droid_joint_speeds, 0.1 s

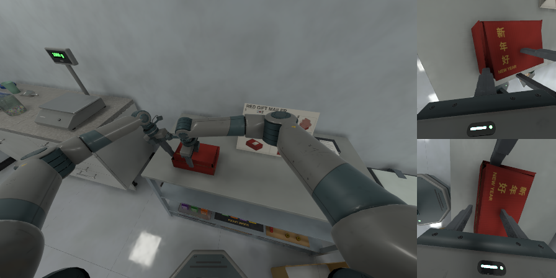R joints 78 4 -97 87 67 -84 10, 601 83 103, 18 -4 -98, 96 -23 19, 83. L joints 62 41 -71 82 93 -77 21, 638 210 90, -10 -42 -90, -21 -88 43, 0. Torso joints 790. Base. Head 0 45. Camera 136 2 718, 70 0 -71, 0 -100 0

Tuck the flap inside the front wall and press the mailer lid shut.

[0.00, 0.00, 0.00, 0.00, 0.00, 0.00, 0.00, 0.36, 0.00, 0.00, 0.00, 0.00, 0.00, 0.00, 0.00, 1.00, 0.000, 0.000, 0.000, 0.00, 0.00, 0.00]
